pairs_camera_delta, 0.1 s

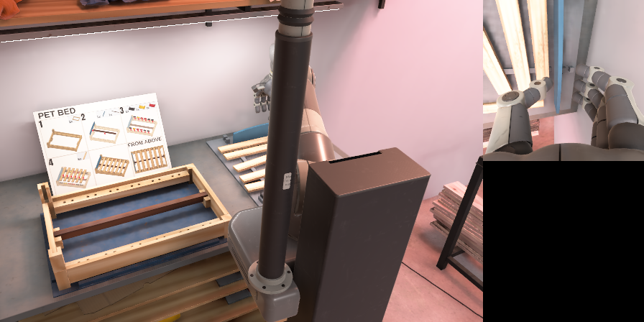R 110 -205 1771, -14 69 71, -42 -69 59, 39, tips 0 -32 176, 30 30 178, 0 30 178, -30 30 178. Base. Camera 919, 3 -84 -54

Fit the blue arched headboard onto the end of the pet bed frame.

position x=+1 y=+5 z=+9 rotation rx=+0.5 ry=+0.0 rz=+0.0 grip=-1 thumb thumb_x=+0 thumb_y=+0 thumb_z=+0 index index_x=+0 index_y=-1 index_z=+0 middle middle_x=+0 middle_y=+0 middle_z=+0 ring ring_x=+0 ring_y=-1 ring_z=+0 | base forward=+0 left=+0 turn_left=+0.0
